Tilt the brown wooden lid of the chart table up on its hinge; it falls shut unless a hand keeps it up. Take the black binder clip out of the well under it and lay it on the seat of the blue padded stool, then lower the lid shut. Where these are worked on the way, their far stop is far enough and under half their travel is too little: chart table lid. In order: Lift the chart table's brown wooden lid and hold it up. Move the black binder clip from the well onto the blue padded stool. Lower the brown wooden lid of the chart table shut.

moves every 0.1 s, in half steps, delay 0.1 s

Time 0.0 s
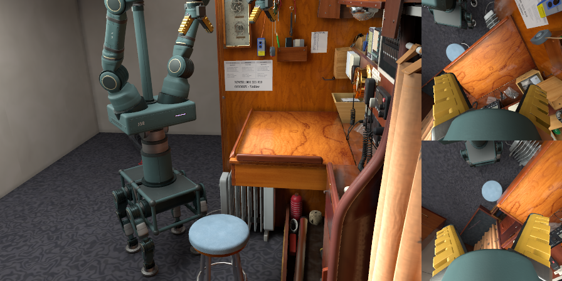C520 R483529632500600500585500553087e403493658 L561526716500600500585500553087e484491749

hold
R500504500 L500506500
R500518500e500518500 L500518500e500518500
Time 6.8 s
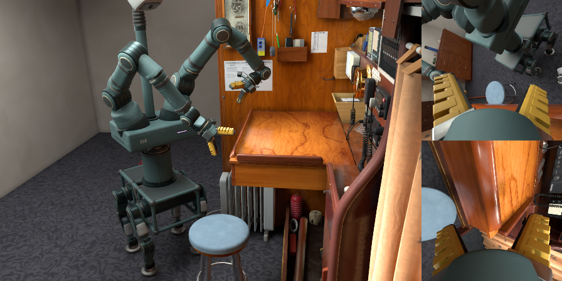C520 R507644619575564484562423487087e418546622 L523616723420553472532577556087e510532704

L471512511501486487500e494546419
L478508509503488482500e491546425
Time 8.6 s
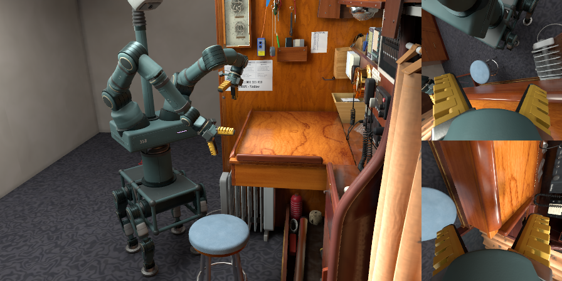C520 R507644619575563483562423487087e418546622 L514616726459586470558550564087e500558665

R543538489501502497500
R546540487
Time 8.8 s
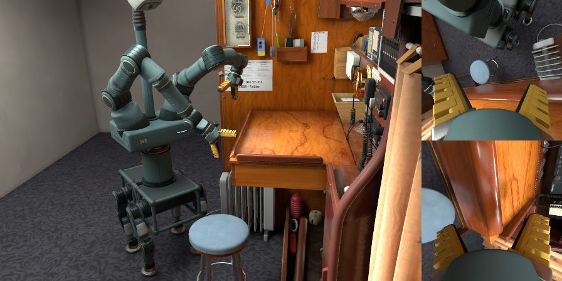C520 R511648618576563483562422487087e421549621 L514616725459586470558550565087e500558665

R537532491501502497500
R526522493
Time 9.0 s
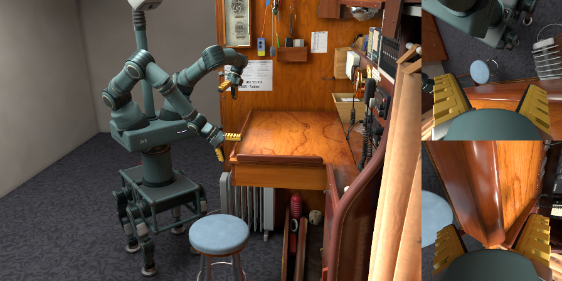C520 R515652617576562483561422487087e425554620 L514616726459586470558550565087e500558665

R512510497
hold
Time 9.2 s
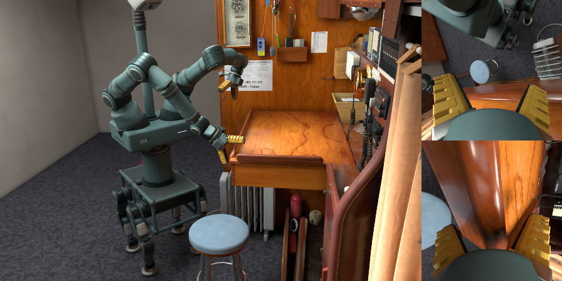C520 R518653616577562483560421486087e427557620 L514616726459586470558550565087e500558665

hold
R500500500500502500460
R500500500500502500460
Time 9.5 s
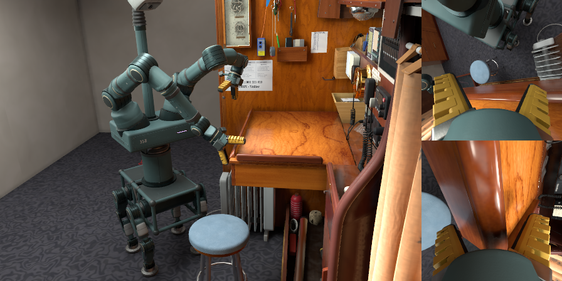C520 R518654616577562483560421486087e428558620 L514616726459586470558550565087e500558665

R500500500500500500460
R499500498500500500460
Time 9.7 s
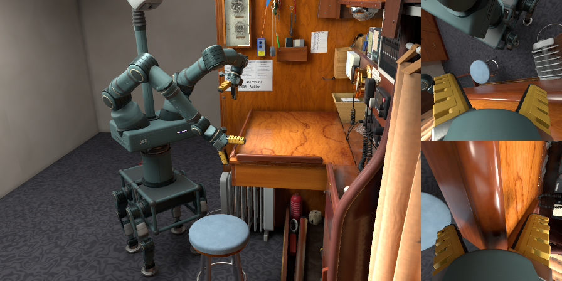C520 R518654616577562482560421486081e428558620 L514616726459586470558550565087e500558665

R500500500500500500460
R503496498499500498460
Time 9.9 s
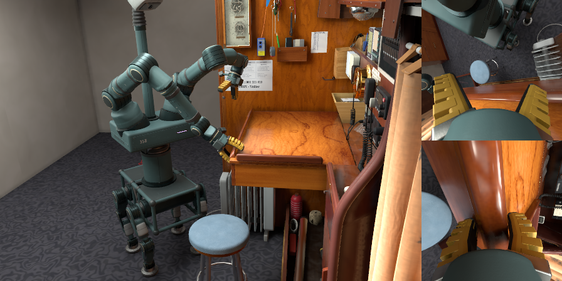C520 R517654616576562482561422486050e428558620 L514616726459586470558550565087e500558665

R503496498499500498460
R503496498499500498460
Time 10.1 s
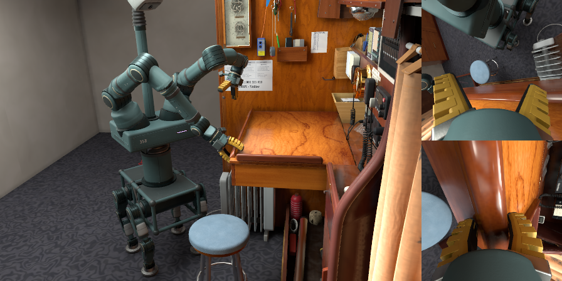C520 R517654616576562482561422486049e428558620 L514616726459586470558550565087e500558665

R506496498499500498460
R508496497500500496460
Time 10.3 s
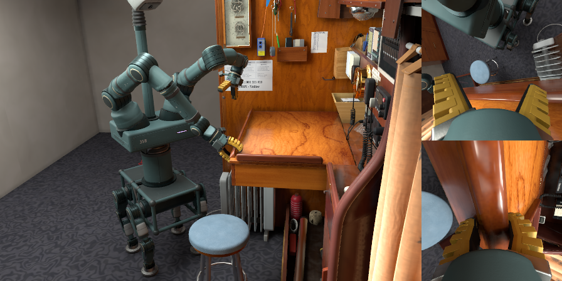C520 R517654617576563483562422486042e428557620 L514616726459586470558550565087e500558665

R508494497
hold
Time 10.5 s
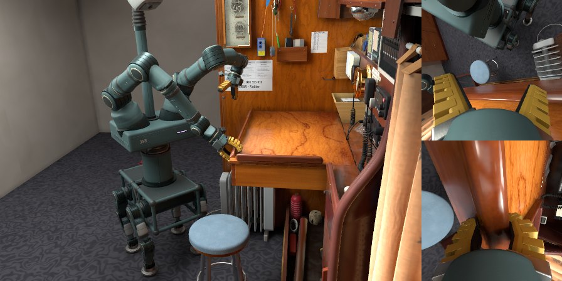C520 R517654617575564483562423486040e428557621 L514616726459586470558550565087e500558665

hold
hold
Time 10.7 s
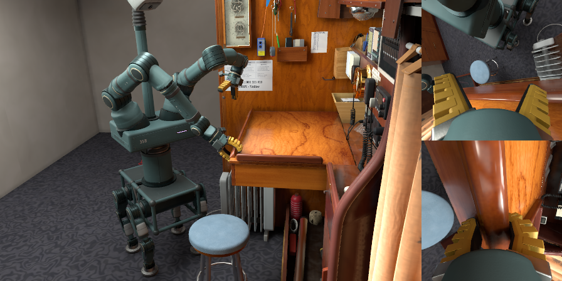C520 R517654617575564483562423486040e428557621 L514616726459586470558550565087e500558665

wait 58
R508480497500500496500 Le495490503
R510466496499500498500 Le493482507
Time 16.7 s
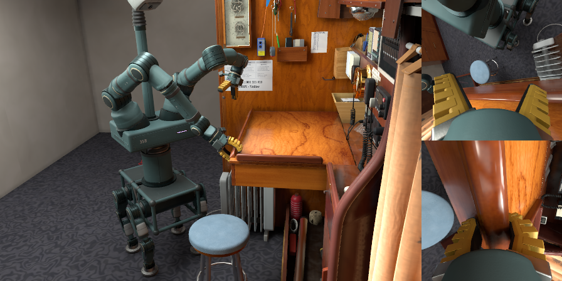C520 R517654617575564483563423486040e428557621 L514616726459586470558550565087e500558665

R512442497499500498500
R517416497498502497500
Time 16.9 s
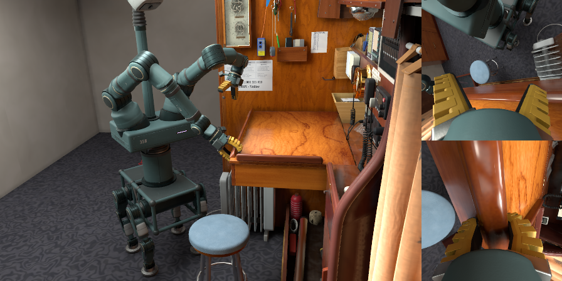C520 R517654617573566484564425485038e428555622 L514616725459586470558550565087e499556665

R522396493
R526388493497500492500
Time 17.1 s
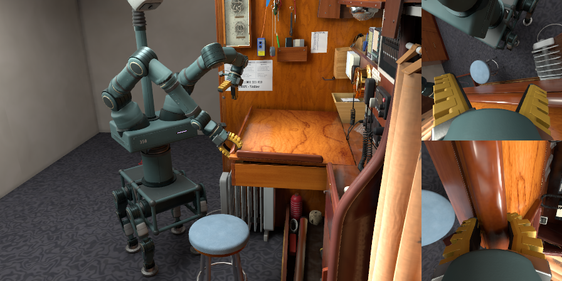C520 R517647616573567484565426485038e427550625 L514616725459586470558550565087e499556666

R532382491
R537378491497500495500 L500500500
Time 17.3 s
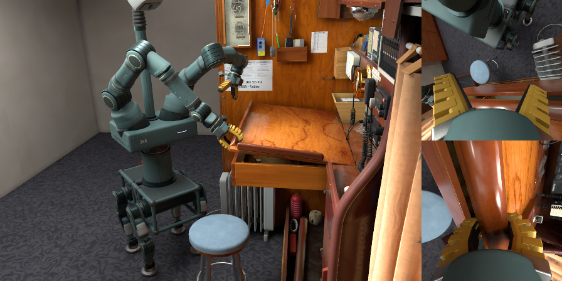C520 R518638616573567484565425485039e425544628 L514616725459586470558550565087e499556666

R540382489499502506500
R543380489502502515500
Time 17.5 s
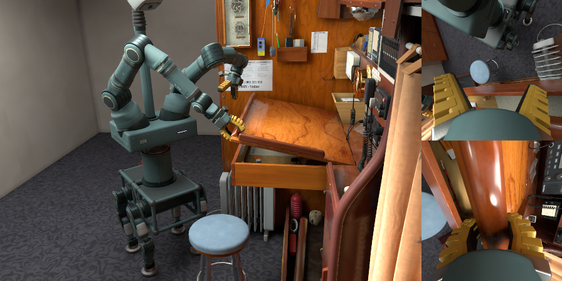C520 R521628616573566484564425485039e423539633 L514616725459586470558550565087e499556666

R546382487506502520500e533460597
R551382487504500521500
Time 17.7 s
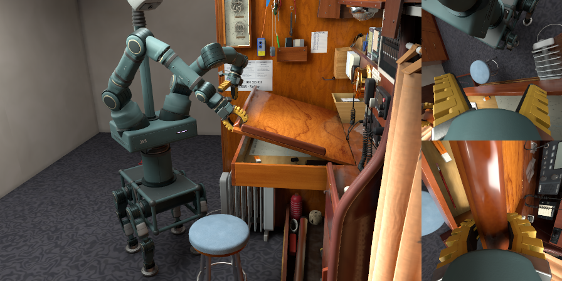C520 R524618615569570484568429484037e425533643 L514616725459586470558550565087e499556666

R553390486505500523500
R557396485505500523500 L503502501
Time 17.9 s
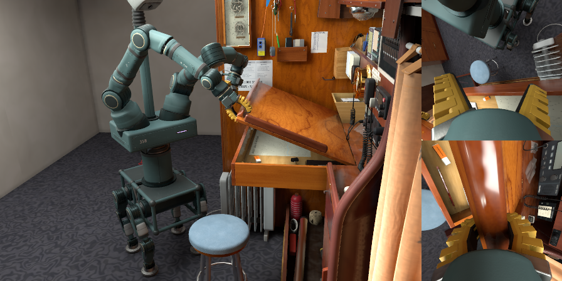C520 R529605614562577486575437483037e431531654 L514616725459586470558550565087e499555666

R557404485504502521500 L515506502498498494500e499484510
R551420487502502518500 L531512504499496487500e505482516
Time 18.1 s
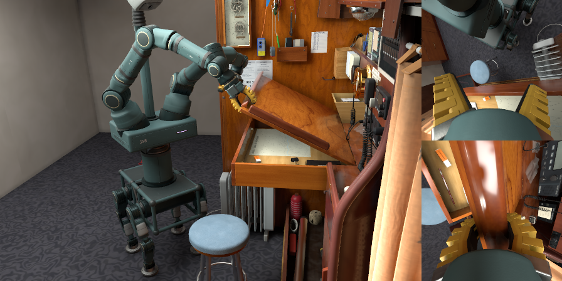C520 R532597613557582488579442482037e433532655 L514616726459586470558550565087e499555666

R539442490500500512500 L550518508499494479500
R531458492502500506500 L565524509500492474500
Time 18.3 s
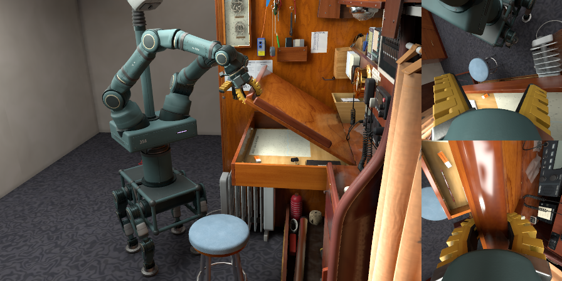C520 R537590612550586488583448481037e438536657 L517617726463588469559548565087e499553667

R518476495 L571528512498490471500e528506515
R512486497500500500500 L569526511498490471500
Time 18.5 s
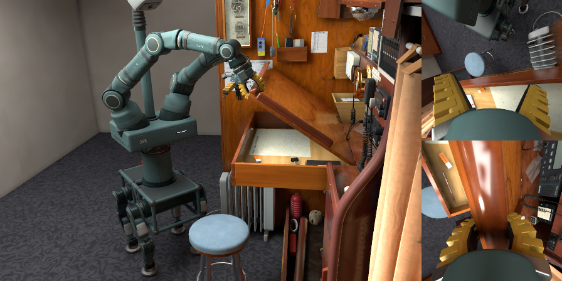C520 R539586611548587489585451480037e441539656 L523620727472591468561542567087e502553669

L556522510499492477500
L539514506499496484500
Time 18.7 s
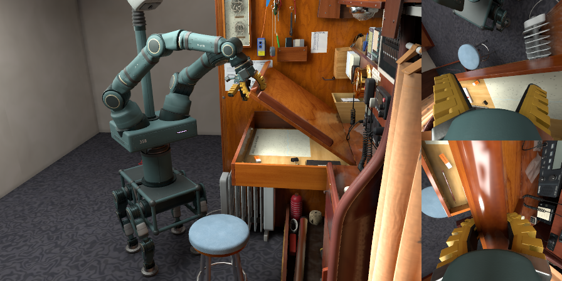C520 R540585611547588489585452480037e442540656 L530622728483593467563537568087e505554671

L521508503501498490500
hold
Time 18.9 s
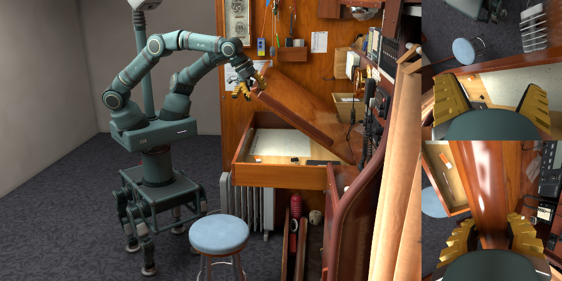C520 R540585611547588489585452480037e442540656 L535624729488593466564533569087e506554672

hold
hold
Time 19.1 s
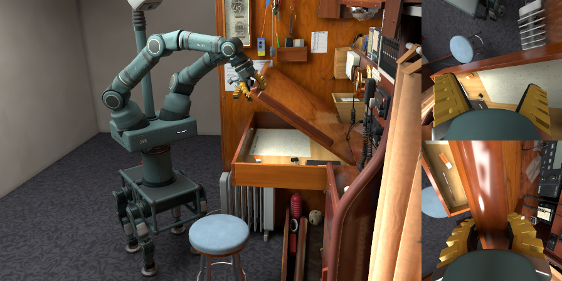C520 R540585611547588489585452480037e442540656 L536624729491594466564531570087e506554672

Le506518491
Le514544481
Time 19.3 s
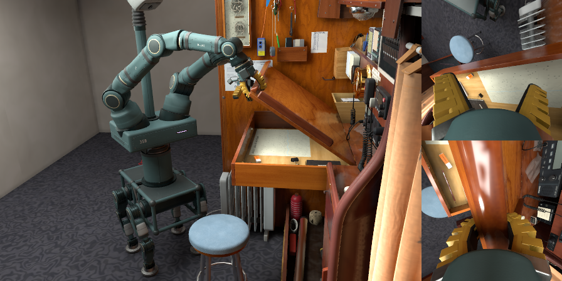C520 R540585611547588489585452480037e442540656 L535624729491594466564531570087e507555672

Le518562477
Le520568480
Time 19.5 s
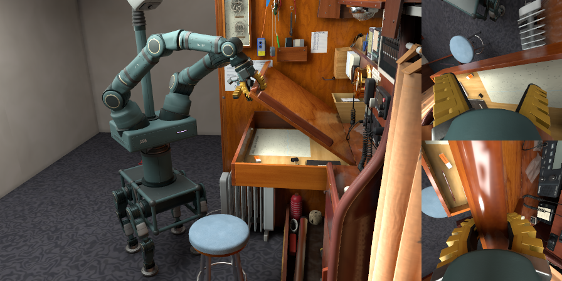C520 R540585611547588489585452480037e442540656 L535624729491594466565531570087e507558670

Le520572480
Le518560487
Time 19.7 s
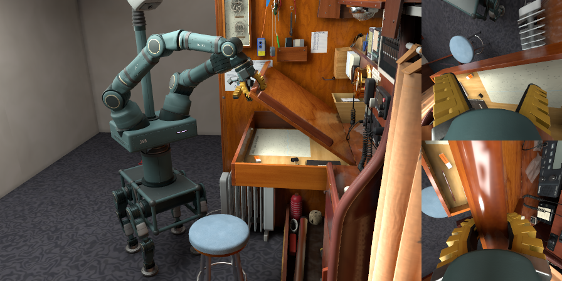C520 R540585611547588489585452480037e442540656 L535624729491594467564531570087e509565668

hold
hold
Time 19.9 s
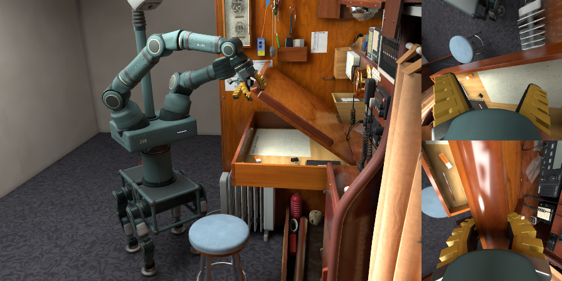C520 R540585611547588489585452480037e442540656 L535624729491594467564531570087e511571666

hold
L504510483498502497465e486484497
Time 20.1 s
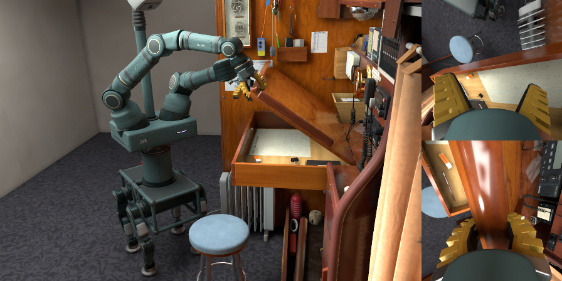C520 R540585611547588489585452480037e442540656 L535624729491594467565531570087e511572666

L505520464495506492500e468464490
L509530443493512485500e448446485
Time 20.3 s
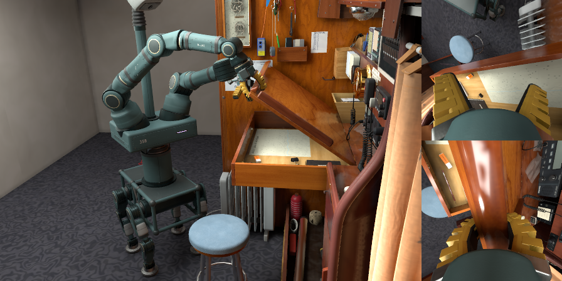C520 R540585611547588489585452480037e442540656 L536625728491594466565531569087e511571666

L512540426493514481500e441460478
L517546418492516479500e446492468
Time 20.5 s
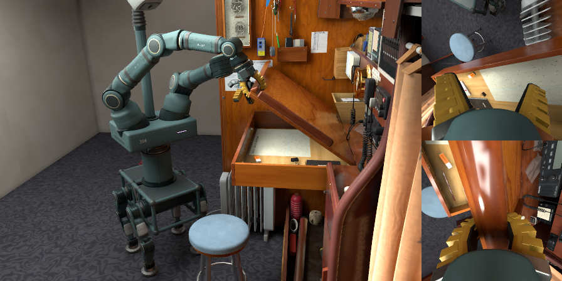C520 R540585611547588489585452480037e442540656 L537629721496593463571529565069e503564663

L523546417492516479500e456518464
L529546418492514479500e461522468
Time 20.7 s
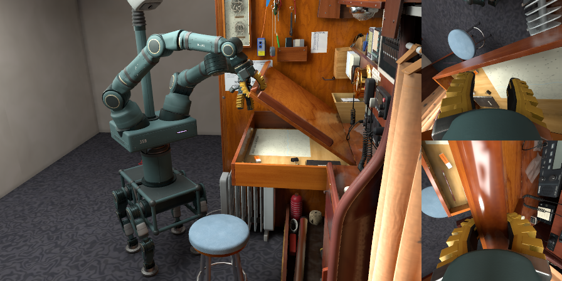C520 R540585611547588489585452480037e442540656 L538632714499592461575526561054e500565661

L533546418492514479500e466522472
L535544421491512482500e474524478
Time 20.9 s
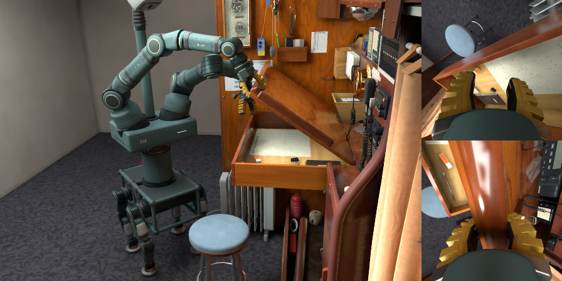C520 R540585611547588489585452480037e442540656 L542638704505591458580521555053e495568657

L542546421491512482500e480528480
L545544425492512484500e488530484
